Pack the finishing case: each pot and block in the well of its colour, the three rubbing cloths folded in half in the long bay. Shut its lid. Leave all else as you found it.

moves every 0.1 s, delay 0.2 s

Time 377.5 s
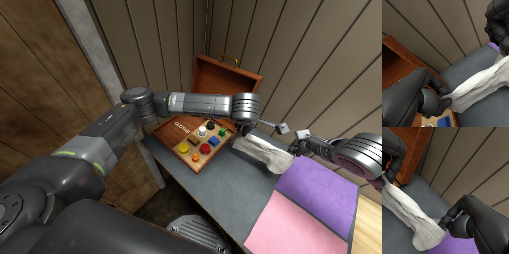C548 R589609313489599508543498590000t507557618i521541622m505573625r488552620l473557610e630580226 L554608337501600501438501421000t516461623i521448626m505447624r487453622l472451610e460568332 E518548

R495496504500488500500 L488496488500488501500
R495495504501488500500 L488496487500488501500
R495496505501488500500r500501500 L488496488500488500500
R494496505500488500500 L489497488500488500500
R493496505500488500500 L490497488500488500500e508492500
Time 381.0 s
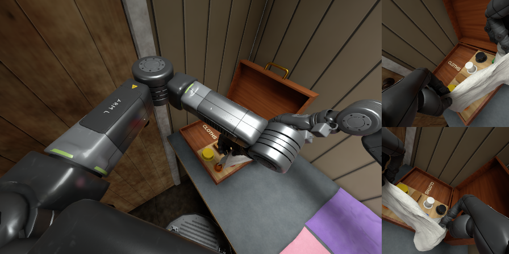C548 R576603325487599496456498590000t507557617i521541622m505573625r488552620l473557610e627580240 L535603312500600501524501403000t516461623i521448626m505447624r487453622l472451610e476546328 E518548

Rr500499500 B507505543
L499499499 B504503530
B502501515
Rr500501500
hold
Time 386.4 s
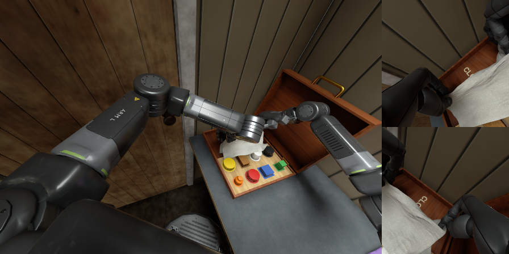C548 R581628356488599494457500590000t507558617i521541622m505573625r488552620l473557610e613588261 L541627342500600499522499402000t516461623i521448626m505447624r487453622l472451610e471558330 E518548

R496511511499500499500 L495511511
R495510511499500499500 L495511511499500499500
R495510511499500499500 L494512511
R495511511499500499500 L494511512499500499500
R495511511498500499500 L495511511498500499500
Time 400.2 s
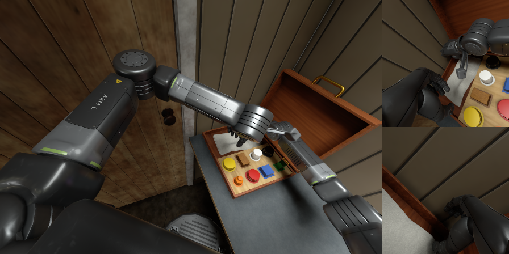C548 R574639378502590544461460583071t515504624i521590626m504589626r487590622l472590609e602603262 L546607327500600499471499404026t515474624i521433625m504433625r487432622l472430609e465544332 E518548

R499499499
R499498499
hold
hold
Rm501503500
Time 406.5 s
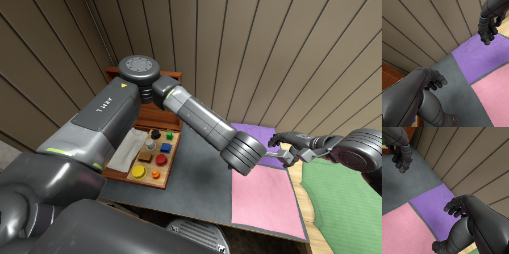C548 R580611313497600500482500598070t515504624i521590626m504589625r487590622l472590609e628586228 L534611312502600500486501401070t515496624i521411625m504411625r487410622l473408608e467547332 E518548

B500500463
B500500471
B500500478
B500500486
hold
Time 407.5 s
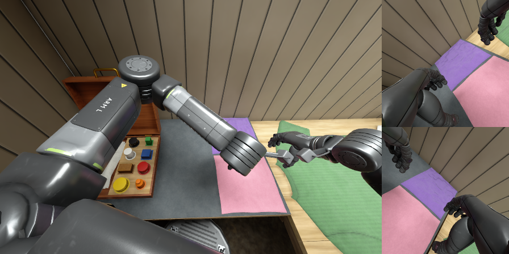C548 R580611313498600500482500598070t515504624i521590626m504589625r487590622l472590609e628586228 L534611312502600500486501401070t515496624i521411625m504411625r487410622l473408608e467547332 E518548

R499511526l500505498 L499511526
R499513530 L499513530
R499512531 L498513531
R498513530 L499513531e489503502
R499512530 L499513530
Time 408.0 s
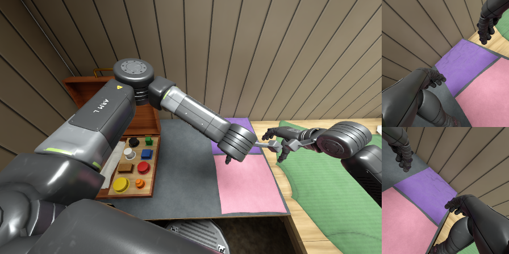C548 R580616324497600500482500598088t515495624i521599626m504598625r487598622l472599605e624590236 L535616323502600500486500401088t515505624i521402625m504402625r487401622l472402605e461550333 E518548

R499513529 L499512530
R499512530501501500500 L499513530
R499513530 L499513531
R499513530 L499513531e496507500
R499512531 L499513531e497505500
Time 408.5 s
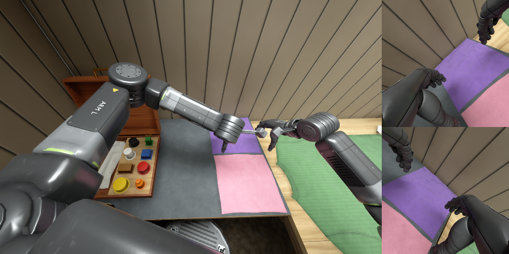C548 R580623341497600500482500598088t515495624i521599626m504598625r487598622l473599605e617595248 L535624340502600500486500401088t515505624i521402625m504402625r487401622l472401605e456553334 E518548

R499512530 L499513530e499506500
R498515528 L499514529
R498516528 L499515528
R498519526501501499500 L499519525
R498522522 L499523522
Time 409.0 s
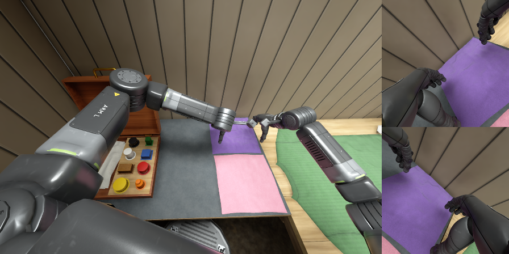C548 R580631357497600500482500598088t515495624i521599626m504598625r487599622l473599605e609596260 L535631357502600500486500401088t515505624i521402625m504402625r487401622l472401605e455557334 E518548

R498524517 L500523518
R499522513 L500523514e507513497
R499516508 L500517508e507509498
R499510505 L500510504
L499504501
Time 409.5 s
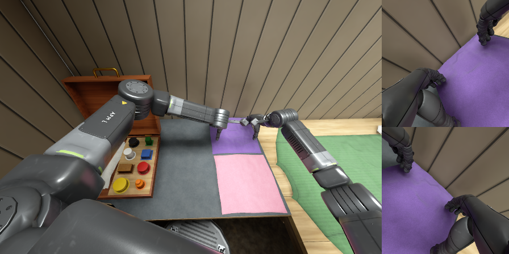C548 R579644368498600500483500599088t515495624i521599626m504598625r487599622l473599605e600598268 L535644368502600500486500401088t515505624i521402625m504402625r487401622l472401605e458565332 E518548

R499499500500500500500
hold
R499499499
hold
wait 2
R500499499 L500499499
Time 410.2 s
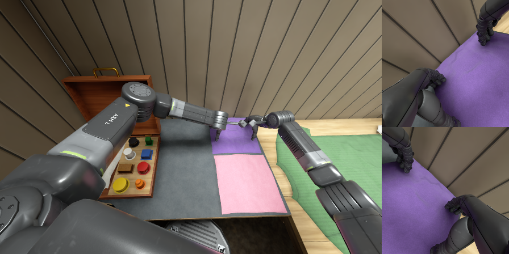C548 R579647370498600500483500599088t515495624i521599626m504598625r487599622l473599605e598598269 L535647369502600500486501401088t515505624i521402625m504402625r487401622l472401605e459566332 E518548

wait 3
R499500499 L499500499
R499503499 L499503499
R499506499 L499505500
R499506499 L500506500
R499505499 L500505499
R500504499 L499503499
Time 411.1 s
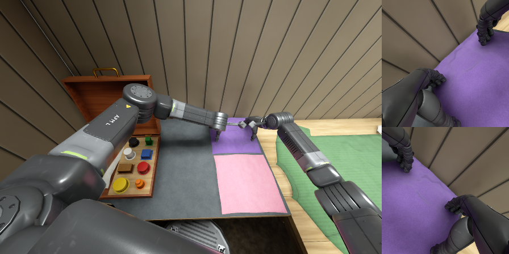C548 R579649370498600500483500599088t515495624i521599626m504598625r487599622l473599605e598598269 L535648369502600500486501401088t515505624i521402625m504402625r487401622l472401605e459567332 E518548

R500504499 L499503499t500499500
hold
Rm500501500
Lm500499500
hold
Rm500502501 Lt500498500
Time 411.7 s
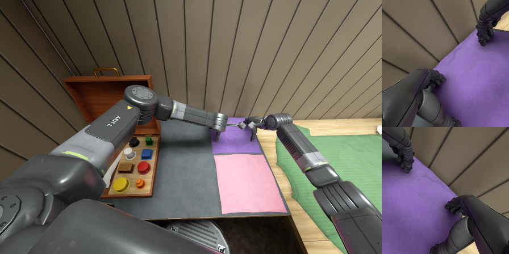C548 R580649371498600501483499599089t515495624i521599626m504597625r487599622l473599605e597599270 L536649370502600501486501401088t515506624i521402625m504402625r487401622l472401605e460568332 E518548

hold
Rt500501501m500503501
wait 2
Rt500501500 Lt500497501
R500503498t500503500i500496500m500496500r500496500l500496502 Lt500492501i500505500m500505501r500504500l500504502
Lt500493501
Rt500504500i500496500r500496500l500496502 L499502499i500504500m500506500r500504500l500504502
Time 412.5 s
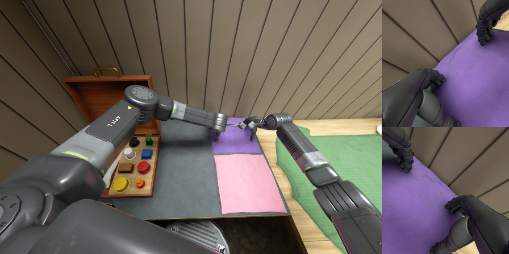C548 R580649371498600501483499599088t515495625i521598626m504597626r487598622l473598605e597599270 L536649370502600501486501401088t515505624i521402625m504402625r487401622l472402605e460568332 E518548

Ri500496500m500495500r500495500l500496502 Lt500494500i500504500r500505500l500504502
Rt500505500m500495500l500496502 Li500505500l500504502
Rt500505500i500497500m500495500r500495500l500496501 Lt500494500m500506500r500505500l500504501
Rt500506500i500496500r500495500l500496501 Lt500493501i500504500r500505500l500504501
R500503498t500507500m500494500r500495500l500496500 Lt500493501i500505500r500505500l500504500
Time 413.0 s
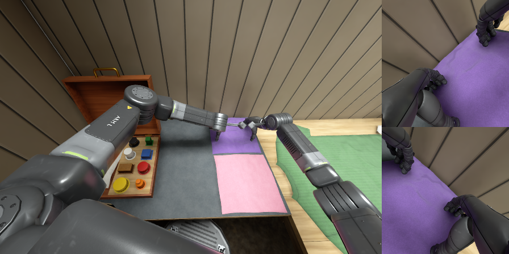C548 R579649371498600501483499599082t515497624i521591626m504596625r487591622l472591609e597599270 L536649370502600501486501401078t515501624i521410625m504404625r487409622l472409609e460568332 E518548

Rt500507501i500496500r500495500l499499499 Lm500506501r500505500l499501499
Rt500507501i500496500m500499501r500495500l499501499 Li500505500r500505500l499499499
Rt500507501r500495500l499503498 Li500505500r500505500l499497498
Rt500506500i500496499r500495500l499504498 Li500505500m500505500r500505500l499496498
Ri500496500r500495500l499504498 Li500505500r500505500l499496498
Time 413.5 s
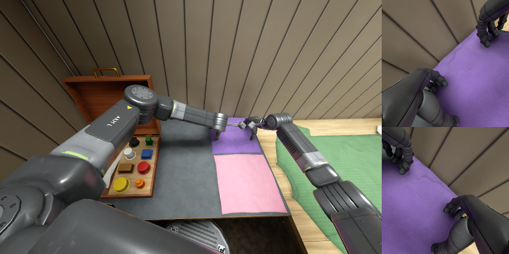C548 R580649371498600501483499599074t515501624i521586626m504595625r487583622l473582611e597599270 L536649370502600501486501401071t515498625i521417625m504407625r487417622l473418611e460568332 E518548

Rt500505500i500495500r500495500l499508498 Li500505500r500505500l499492498
Rt500506500i500495500r500495500 Li500505500m500505500r500505500
Rt500507500i500495500r500495500 Li500505500r500505500
Ri500495500r500495500 Li500505500m500505500r500505500
Rt500507500i500495500r500495500 Lt501500500i500506500m500505500r500505500
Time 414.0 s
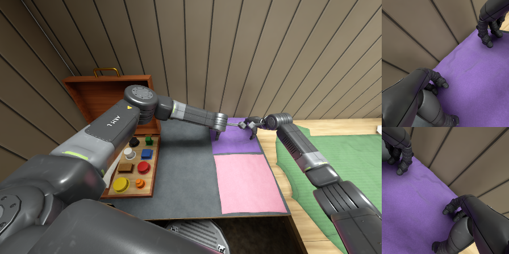C548 R580649371498600501483499599068t515504624i521578625m504595625r487575622l472589609e597599270 L536649370502600501486501401067t515498625i521423626m504409625r487425622l472411609e460568332 E518548

Rt500507500i500495500r500495500 Lm500505500r500505500
R500502498i500495500r500495500 Li500502499m500505500r500505500
Rt500507500i500495500r500495500 Lm500505500r500505500
Rt500506500i500495500r500495500 Lm500505500r500505500
R500503498t500506500i500494500r500494500 Lr500505500
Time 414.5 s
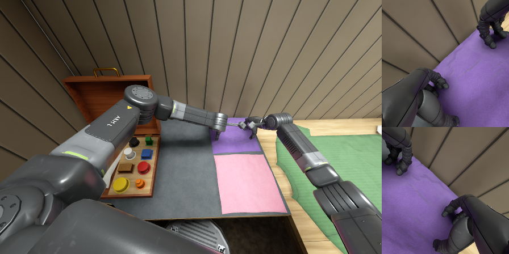C548 R580649371498600501483499599060t515509624i521572626m504595625r488567622l472590609e597599270 L536649370502600501486501401064t515499624i521425626m504415625r488433622l472410609e460568332 E518548

Rt500506501i500493500r500494500 Lt500499500i500499500m500501500r500499500
Rt500506500i500493499r500494500 Lt501486501i500505500m500503500r500489500
Ri500497499r500494500 Lt501473499i499512498m500507499l500501500
Rr500494500 Lt502464496i499516497m500510499
Rt500505500r500494500 Lt503465494i499513496m500511498r500499500l500501500
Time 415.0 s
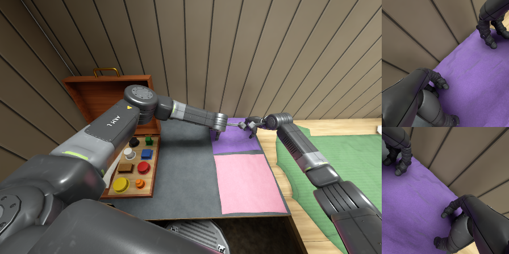C548 R580649371498600501483499599054t515513625i521568626m504595626r488558622l472590609e598599270 L536649370502600501486501401060t515497625i521428625m504414625r488430622l472410609e460568332 E518548

Rt500505500m500500499r500494500 Lt503468492i500514497m500512499r500506500l500502501
Rr500494500 L499501501t502481493i500513497m500514498r500512500
Rt501506499i500498499m500499500r499506501 Li500511498m500513499r500513500
Rt501519497i500491498m500495501r500526499 Lt501492497i499511498m500511499r500511500l500499500
R499499499t502531493i500485496m500491501l501499500 L499499499t498512506i500494504m500496502r500503499l500501499
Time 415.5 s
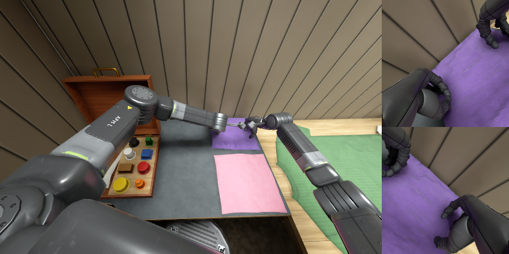C548 R580649370498600500483500599053t515514625i521567625m504596625r488550622l472590609e597599270 L535650370502600500486501401004t517458619i521448621m504430623r487432622l472412610e460568332 E518548

Rt503532491i500485495m500489500r501516499 Lt498510505i501497503r500505499l500501499
R500499499t502522492i500488496m500488499r500502500l500499500 Lt499506504i501499503r500506500l500501499
Rt501512496i499490498m500489499r500495500l500498501 Lt500500501r500504500l500498499
Rt501509497i499490497m500492499r500493500 Lt500499501i500503500r500505500l500497498
Rt502510497i499487496m500494499r500493500 Lt499498501i500503499r500505500l500496498
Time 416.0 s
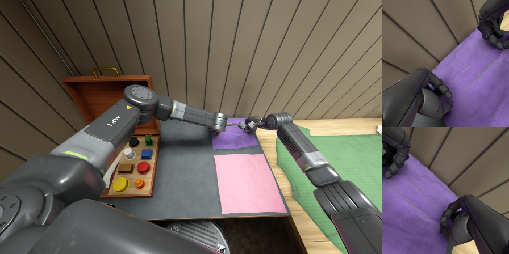C548 R579649370498600500483500599010t517545617i521553621m504585625r488574622l473589609e597599270 L535649370502600500486501401010t515466623i521449625m504432624r487444622l473417611e459568332 E518548

Rt502511496i499485495m500495499r500494500l500501500 Lt499498501r500505500l500492498
Rt503512496m500496500r500495500 L499501500t500496500r500505500
Rt503513495i500483494m500496500r500496500 Lt500495500
Rt504515494i502482493m500497500r500496500 Lt500494499
Rt505516493i502481493m500497500r500496500 Lt500495499r500499500
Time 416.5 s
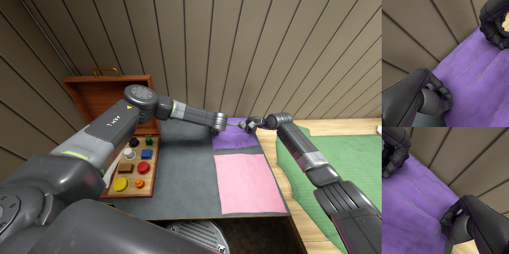C548 R579649370498600500483500599003t514546619i517553625m504574624r488564622l472588610e597599270 L536649370502600500486500401008t515464625i521452625m504430625r487452622l472411609e459568332 E518548

Rt505517492i503480492m500497500r500496500 Lt501484494i499507497m500504499r500494500
Rt505517492i500480492m500497500r500496500 Lt503472488i499513494m500507498l500501500
Ri497481492 Lt504466483i498517492m500509497
Rt506517492i498481491m500498500r500496499 Lt505469484l500501500
Rt507515492i497484491m500497499r500496499 Lt507472485m500503499l500502501
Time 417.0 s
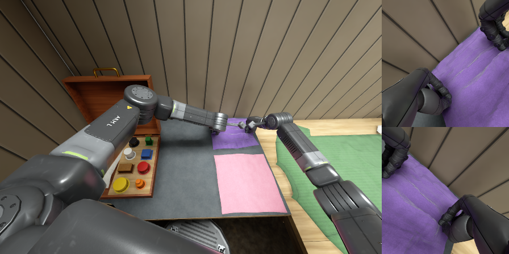C548 R580649370498600500483499599000t512549619i521549625m504569624r487560622l472588610e597599270 L536649370502600500486500401000t513459624i517451625m504435624r488447622l472411609e459568332 E518548

Rt507514493i498486493 Lt508479488r500501500
Rr500498500 Lt508481490
Rt503485507i500504502m500501503r500497500l500500499 Ll501499500
Rt504488507m500500503r500495500l500498499
Rt504491505m500498501r500495500l500499499
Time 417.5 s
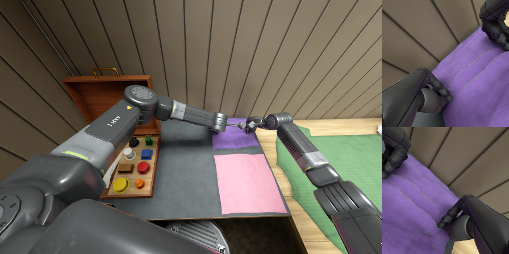C548 R579649370498600500483500599000t511552618i521543623m504566623r488555622l472588610e597599269 L535650370502600500486501401000t511449620i521457623m504436623r488447622l472413610e459568332 E518548

Rt505496503m500495500r500495500l500501499
Rt505498503m500495500r500495500l500503498
Rm500495500l500504498
Rt505498502m500495500r500498500l500508498
Rt505498502m500495500
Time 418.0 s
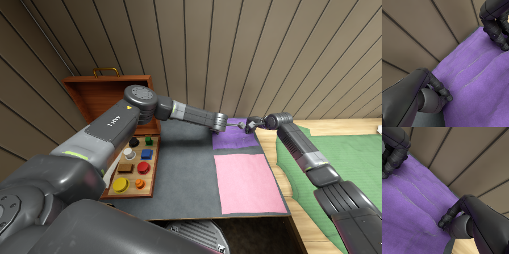C548 R579649370498600500483500599000t510549623i521547624m504563625r488548622l472582611e597599269 L535650370502600500486501401000t511448620i521457623m504436623r488448622l472412610e459568332 E518548

Rm500494500
R499498498i500501500m500494499 L499498499
R499495498m500493499 L499494499
R500491499t504489502i500506501r500506500l499474502 L500490499t507485492i499509495m501502499r500498500l500498499
R500487500t505487501i501511502m500501499r499512500l500475501 L500488499t505507502i501488503m500491502r499488502l500495498
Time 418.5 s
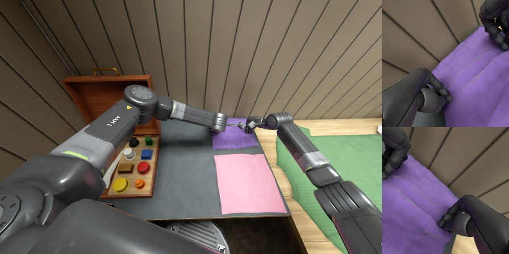C548 R579649370498600500483500599000t510548624i521548625m504558626r488547622l472590609e598599269 L535649370502600500486501401000t511448620i521457623m504436623r488448622l472412610e459568332 E518548

R499487499t505481501i500517501m500510500r500517500l501487499 L499488500t504539507i502458506m500474503r498469503l501495498
R499488499t503483500i500515501m500511499r500518500l502505498 L499489500t503547506i501451503m500469501r498462500l500489496
R499491500t500481499i499514499m500513499r501518500l501509499 L499491499t504547502m500477500r500473499
Rt500481499i500519499m500516499r500518500l501513499 L499495499t501526498i499482497m500489499
Rt500481499i500520499m500515500r500513500l500517499 Li500491498r502493499
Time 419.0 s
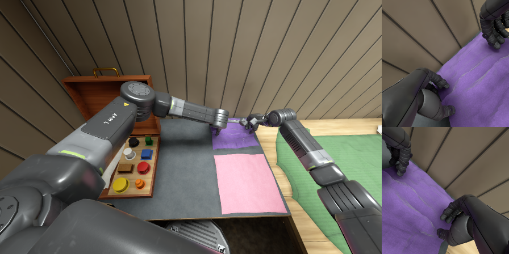C548 R580643370498600500483500599023t515528625i521565626m504566626r487567622l472571610e599597269 L535644370502600500486501401059t514486626i521415628m504408626r486414624l472406607e458565332 E518548

Rt500481500i500520500m500520500r500518500l500516499 Lr501493498
Rt500482500i500515500m500520500r500517500l500513497
Ri500511500r500514500
Rl500506497 Ll500499500
Ri500503500
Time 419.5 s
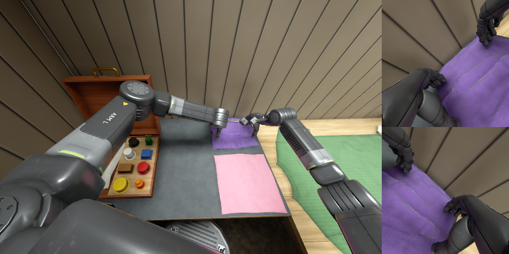C548 R579643370498600500483500599081t515498624i521594625m504595625r487594622l473594607e599597269 L535643370502600500486501401087t515505624i521402625m504402625r487401622l472402606e458565332 E518548

Rt500504500i500496500m500497500r500498499l500490503 Lt500497500i500502500m500503500r500503500l500502501
R499498499500500501500t500510500i500490500m500491500r500492499l500485504 L500499500t500491500i500508500m500508500r500509500l500507503
R499498500t500513500i500488500m500488500r500489500l500487503 L500499500500499500500t500488500i500512500m500512500r500512500l500508503
R500499502500500502500t500512500i500488500m500488500r500487500l500494501 L501499501500498501500t500488500i500511500m500512500r500512500l500509503
R499498503499500503500t500502500i500499500m500497500r500493500l500502500 L502499502500497502500t500496500i500501500m500501500r500505500
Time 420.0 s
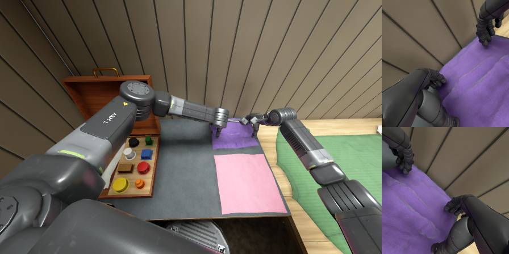C548 R579643370497600500483500599075t515502624i521590625m504592625r487593621l472585609e599597269 L535643370502600500486501401076t515498624i521408626m504407625r487407622l472406607e458565332 E518548

R499498503499501504500t500509500i500495500m500498500r500494500l500499500 L502499502501497502500t501486500i500506500m500503500r500504500l500505500
R499498503500501504500t500501500i500497500m500498500r500498500 L502500501501497501500t500498500i500504500m500503500
R499499503500501504500t500504500i500495500m500495500r500497500 L502500501500497501500t500492500i500506500
R499498504500500504500m500495500 L502499502500497502500t500504500i500501500
R499498503499500504500t500510499i500495500m500498500 L502499502500497502500i500499500
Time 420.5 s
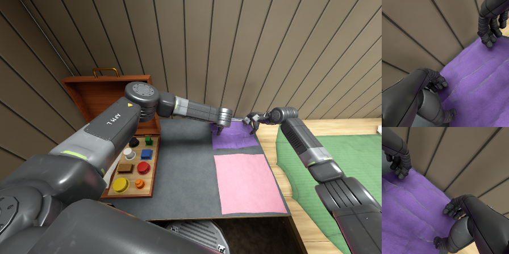C548 R579643372491600499484499599055t515512624i521581625m504584625r488582621l472582609e598596271 L537644371500600501491501400053t515486625i521418626m504416625r487417622l472415609e461565332 E518548

R499498503499500503500t500501500i500499500m500498500 L502499502500497501500
R499498502500500502500t500499500 L501499501
Ri500502500 L500499500501499500500
hold
R499499499
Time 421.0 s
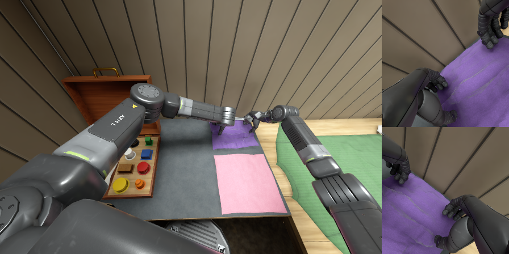C548 R579642374485599498484499599049t515515624i521579625m504579625r488580621l472582609e596595273 L538644372497600501496500400055t515488625i521418626m504417625r487417622l472415609e465566331 E518548

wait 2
L499500500
L499504500
L499509499
L499511499
L499510499
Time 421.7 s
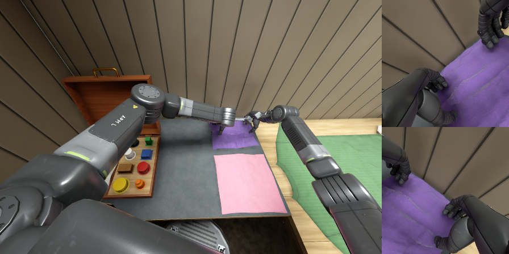C548 R579642374485599498484499599050t515514624i521579625m504579625r488580621l472582609e596595273 L538645372497600501496501400056t515488625i521418626m504417625r487417622l472415609e466567331 E518548

L499508499
L500504499500500500500
L499501499
L499501499
hold
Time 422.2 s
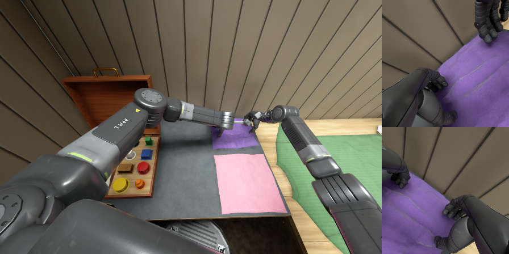C548 R579642374485599498484499599050t515514624i521579625m504579625r488580621l472582609e596595273 L538649373497600501496501400056t515489624i521418626m504417625r487417622l472415609e467570330 E518548

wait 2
L499502499
L499502499499500500500
L499502499498500500500
hold
Li501500500
hold
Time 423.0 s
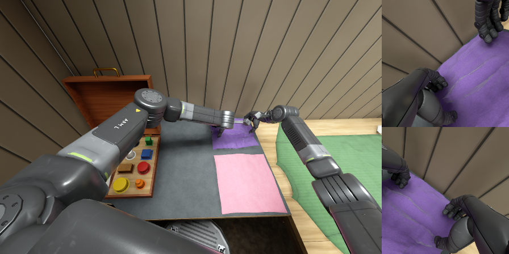C548 R579642374485599498484499599050t515514624i521579625m504579625r488580621l472582609e596595274 L538649373497600500496500400056t515489624i521418625m504418625r487417622l472415609e467570330 E518548

hold
Li501499500
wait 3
L499503498t499500500
Lt500495500i500505500m500505500r500505500l500507500
hold
L499502498r500505500l501507500
Li500505500m500505500r500505500
Lt500495500m500505500
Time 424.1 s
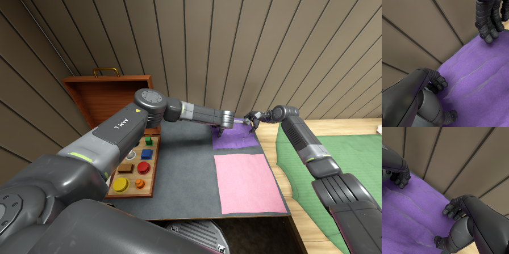C548 R579642374485599498484499599050t515514624i521579625m504579625r488580621l472582609e596595274 L538649373497600500496500400053t515488625i521419625m504421625r488421622l472422609e467570330 E518548

Lr500503500
Lt500495500i500505500
Lt500495500i500505500
Lt500494500i500501500
Lt500498500r500502500l500502500
L499503498t501486497i500507499m500504499r500503500l500503500
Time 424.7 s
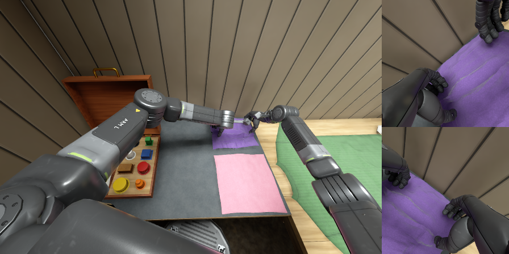C548 R579642374485599498484499599050t515514624i521579625m504579625r488580621l472582609e596595274 L538649373497600500496500400047t515485625i521420625m504426625r488426622l473424609e467570330 E518548

L499503498t502475494i500514498m500507498
Lt502470492i500517498m500508498r500502500l500502500
Lt501483496m500506499r500503500l500503500
Lt500499501i500510499m500504500r500505500l500505500
Lt499507504i500506500r500506500l500506500
Lt499509504m500502501r500506500l500506500
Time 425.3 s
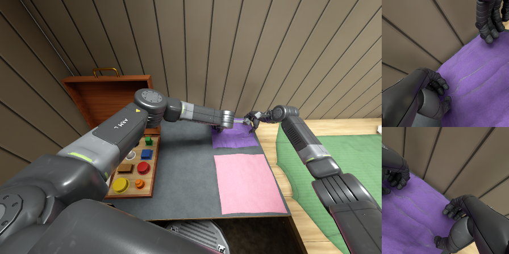C548 R578643374485599498484499599050t515514624i521579625m504579625r488580621l472582609e596595273 L538649373497600500496500400010t517457618i521429625m504434623r488430622l473428609e467570330 E518548

Lt499507502i500503500
Lt499513502i500501500m500494501r500495500l500495500
Lt499515502i500497500m500489501r500490500l500489500
L499499499500500500500i500496501m500491501r500490500
Li500496500r500495500
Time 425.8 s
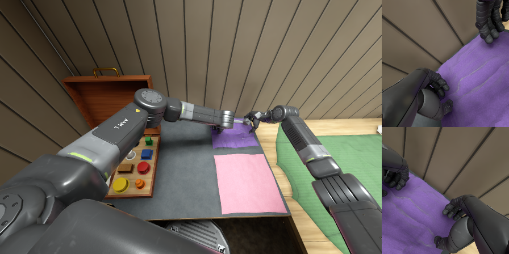C548 R579642374485599498484499599050t515514624i521579625m504579625r488580621l472582609e596595273 L538649373497600500496500400020t515468623i521430625m504436624r488436622l472434609e467570330 E518548

Lt500502500
Li500497500
hold
Lm500499500
L499501500
hold
L499502499
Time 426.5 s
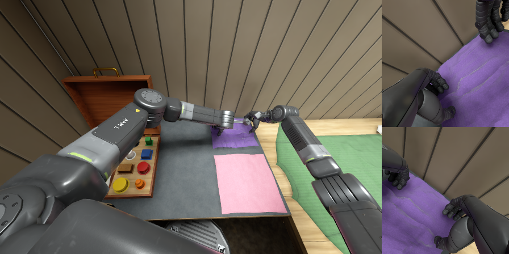C548 R579642374485599498484499599050t515514624i521579625m504579625r488580621l472582609e596595273 L538649373497600500496500400038t515480624i521427625m504427625r488426622l472424609e467570330 E518548

Li501498501
L499502499500500500500
Lt500496500i500502500m500504500r500504500l500505500
Lt500495500i500505500m500505500r500505500l500506500
Lm500505500r500505500
L499503499t500494500i500505500m500505500r500505500l500505500
Lt500495500i500506500m500504500r500504500
Lt500494500i500506500
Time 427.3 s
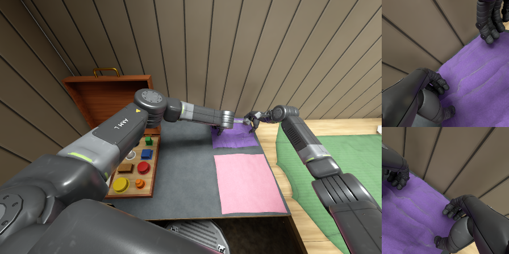C548 R579642374485599498484499599050t515514624i521579625m504579625r488580621l472582609e596595274 L538649374498600501496501400033t515478625i521429626m504431625r488431622l472429609e467570330 E518548

L499502497t501496499i500503499r500503500l500503500
Lt502485496i500510497m500504499r500505500l500505500
L499503497t502477493i499516496m500507498r500505500l500505500
Lt502481494i499514497
Lt501492497i500509498r500502500l500502500
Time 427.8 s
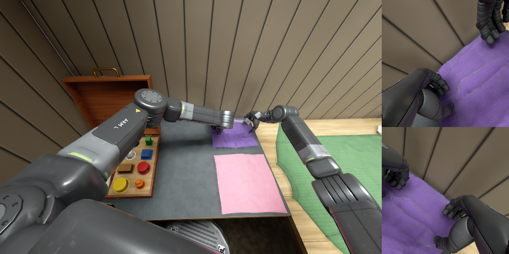C548 R579643374485599498484499599050t515514624i521579625m504579625r488580621l472582609e596595273 L538649374498600501496501400022t515470624i521431625m504436625r488437622l472435609e467570330 E518548

Lt500502501i500503499m500501500r500503500l500503500
L500502497t499507504i500501501m500500501
Lt499509504i500500501r500502500
Lt499508503i500499501r500502500l501502500
Lm500501501r500503500l501503500
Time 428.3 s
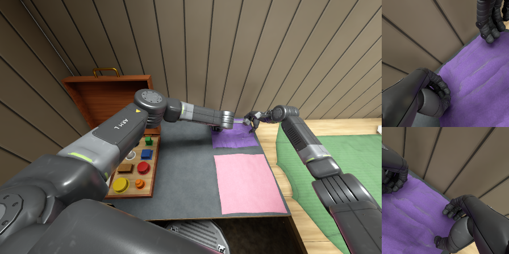C548 R579642374485599498484499599050t515514624i521579625m504579625r488580621l472582609e596595273 L538649374497600501496501400000t517456620i520441624m504442624r488442622l472441609e467570330 E518548

L499503498
Lt499504502l500501500
hold
Lt499504501
Lr500501500l500501500
Lt499500500i500501500m500502500
